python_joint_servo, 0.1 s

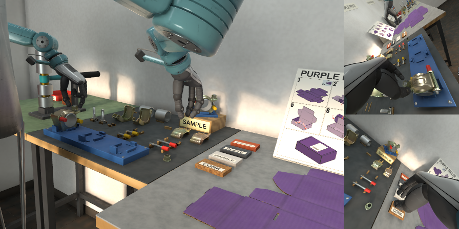R joints 60 42 -77 103 31 -69 67, 518 -179 145, 0 1 -100, 100 0 -1, 17, tips 15 31 124, 21 63 125, 4 63 125. L joints 42 62 -66 107 72 -40 -18, 415 238 101, 0 1 -100, -57 82 1, 14, tips 15 -27 124, 15 -68 125, 7 -43 73. Torso joints 400. Base. Camera -48 -671 335, 70 67 -25, 70 -71 6
right.servo_j([1.053, 0.727, -1.337, 1.797, 0.537, -1.201, 1.168])
right.gripper.move(0.017)
right.move_thumb(0.015, 0.031, 0.124)
right.move_index(0.021, 0.063, 0.125)
right.move_middle(0.004, 0.063, 0.125)
left.servo_j([0.739, 1.080, -1.144, 1.861, 1.262, -0.698, -0.310])
left.gripper.move(0.014)
left.move_thumb(0.015, -0.027, 0.124)
left.move_index(0.015, -0.068, 0.125)
left.move_middle(0.007, -0.043, 0.073)
torso.move(0.400)
base.move(0.000, 0.000, 0.000)

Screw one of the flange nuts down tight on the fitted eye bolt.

right.servo_j([1.054, 0.728, -1.336, 1.798, 0.538, -1.202, 1.168])
left.servo_j([0.469, 1.028, -0.874, 2.002, 0.764, -0.829, 0.315])
left.move_thumb(0.015, -0.026, 0.124)
left.move_index(0.016, -0.068, 0.125)
left.move_middle(0.007, -0.043, 0.074)
